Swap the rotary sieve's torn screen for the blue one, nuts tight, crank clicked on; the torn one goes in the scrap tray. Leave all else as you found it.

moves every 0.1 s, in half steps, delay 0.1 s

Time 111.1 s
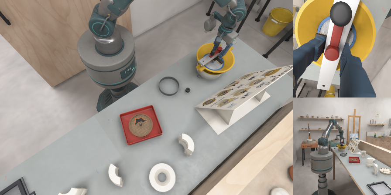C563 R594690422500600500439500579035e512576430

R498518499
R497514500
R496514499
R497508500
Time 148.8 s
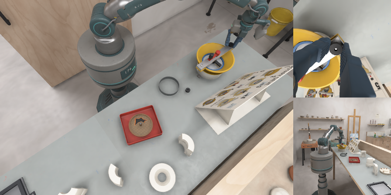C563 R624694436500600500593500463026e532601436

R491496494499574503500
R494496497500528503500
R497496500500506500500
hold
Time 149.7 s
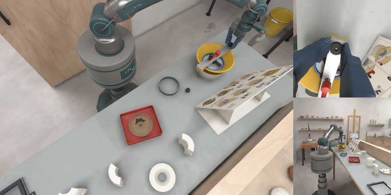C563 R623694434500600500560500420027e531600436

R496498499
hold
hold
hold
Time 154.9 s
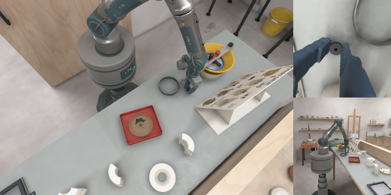C563 R558722382500600500453500588026e508579406

R502404504500404500500
R504406507499402501500
R508406512498400501500
R514408516500400500500
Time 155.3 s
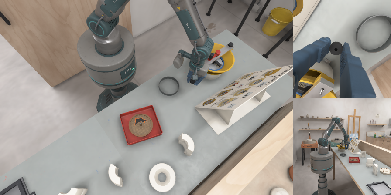C563 R558703383500600500408500540026e498569412

R521412526500402500500
R530422535500404500500
R538444544500408502500
R545470550500414500500
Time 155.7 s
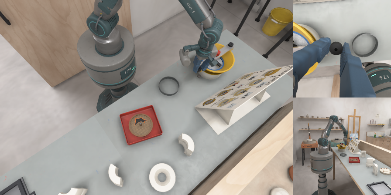C563 R563685388500600499405500468026e491563418

R538504543500422500500
R526530529501434498500
R511538514501452499500
R501530504502470499500
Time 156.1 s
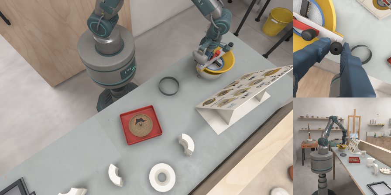C563 R571685397500600500439499421026e496566421

R498516501501486497500
R497508499
R497502499500500500500
hold
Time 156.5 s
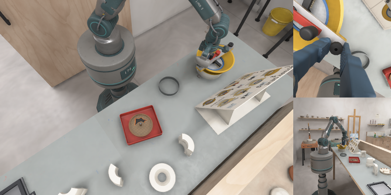C563 R572689398501600500450500413026e499567420

hold
hold
R496504500
R496510500
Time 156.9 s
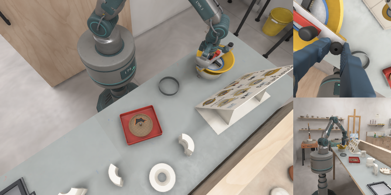C563 R572690398500600500450500413026e499567420

R497510499
R497504499
R497500499
hold
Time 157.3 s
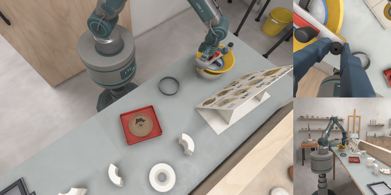C563 R572692398500600500450500413026e500568420

hold
R497504499
R496508500500508500500
R493506504500550500500
R490500506498594501500
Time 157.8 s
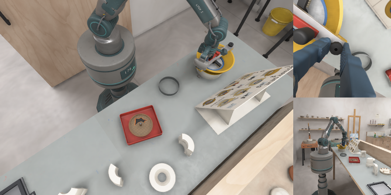C563 R572693398500600500445500417026e500569420

R489500509500616500500
R491500511500620500500
R494500513500622500500
R497500512502622500500
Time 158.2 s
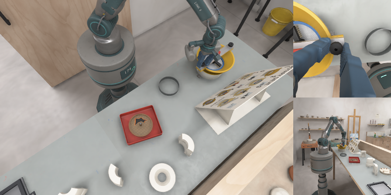C563 R570693400500600499401500486026e500568421

R500500512502620500500
R503500512502620500500
R504500509502622499500
R506500508502622499500
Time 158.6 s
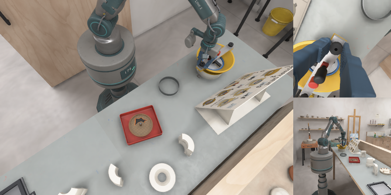C563 R571693403500600499427500569026e500568422

R509500505501622498500
R508500502501620498500
R509500498502620499500
R508500496502622498500
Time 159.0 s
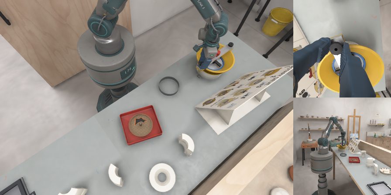C563 R574693404499600499508501600026e501569423

R507500493500622498500
R507500490502622499500
R504500489502622499500
R500500487500622500500
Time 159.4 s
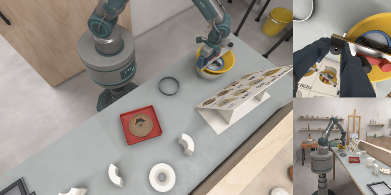C563 R577693403499600500583501556026e503570422

R498500486500620500500
R495500486500620500500
R492500486500622500500
R489500488500622500500
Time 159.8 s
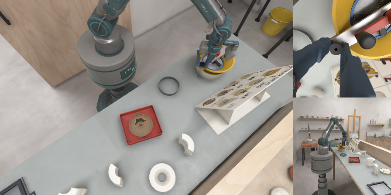C563 R577693400500600501595501470026e504571420

R489500490500622500500
R486500491500620500500
R484500494499620502500
R484500496499614502510
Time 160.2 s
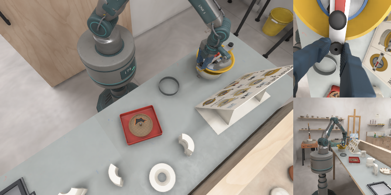C563 R575694398501600501536500407026e502570419

R488500499500572500500
hold
hold
R498498500500492502500
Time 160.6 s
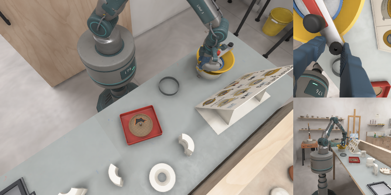C563 R573694397501600500493500400036e501569419

R504496498500450500500
R512494497500404500500
R514494501500384500500
R512496508500380500500
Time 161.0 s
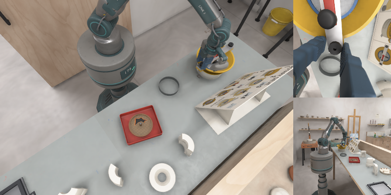C563 R575693397500600500539500408036e502570419

R509496512499380497500
R506496514500380497500
R502498516500380500500
R498498516500380500500
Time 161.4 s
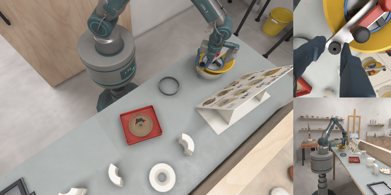C563 R578693400500600500596500473036e504571420

R495498517500380500500
R491496516500380500500
R490496514500380500500
R487496511501380498500
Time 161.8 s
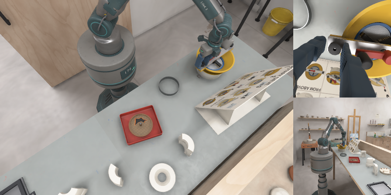C563 R577693403499600500581501559036e504570422

R482498508501380499500
R479498505500380500500
R479496502500380500500
R480496499500380500500
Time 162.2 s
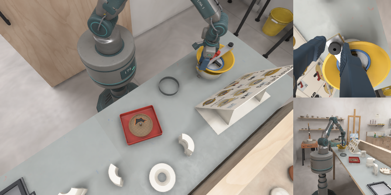C563 R574693405500600500505500600036e501569423

R482496493500380500500
R482498489499380502500
R484498487499380502500
R486498485499380499500
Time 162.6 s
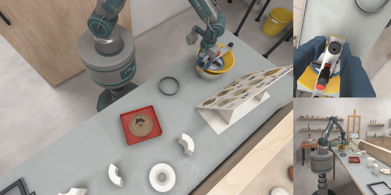C563 R571693403500600500425500566036e500567422

R491496484499378498500
R496496484500378500500
R504498485500380500500
R507500486498388500464
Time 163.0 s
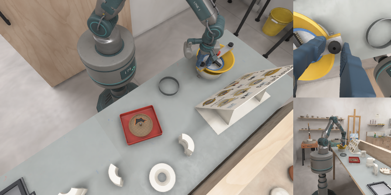C563 R570693400500600500402500482036e499567421

R505500491498430499500
R499498497500474500500
hold
hold
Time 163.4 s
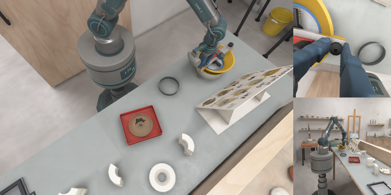C563 R571694399500600500418500442026e500568420

hold
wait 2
R494496505499552497500
R492496512499602497500
R493496514501620498500
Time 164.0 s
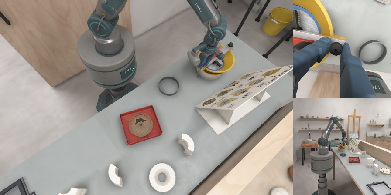C563 R571694399500600500411500455026e500568421

R497496514502620499500
R500496514502620498500
R503496514502620498500
R505496511501620497500
